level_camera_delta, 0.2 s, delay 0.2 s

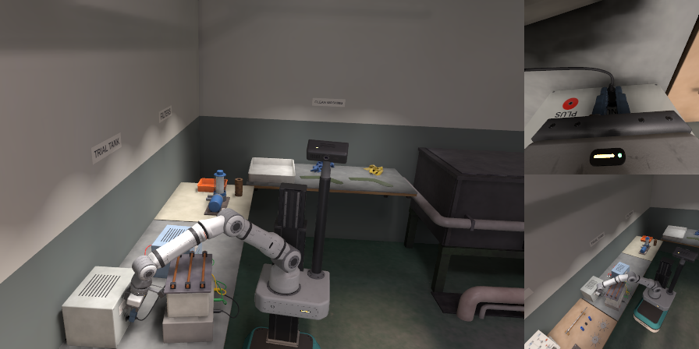R -449 993 1241, -25 97 2, -4 1 -100, 14. Base. Camera 1048, 1 31 95, 100 -4 0

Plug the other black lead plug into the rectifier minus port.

R482500501500500501486 B500500500
